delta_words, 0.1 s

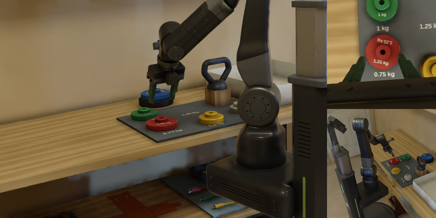R -34 423 1696, -20 91 35, 87 0 49, 66. Camera 1296, -2 26 96, 100 7 0

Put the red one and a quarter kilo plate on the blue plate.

R left 1 down 5 away 3
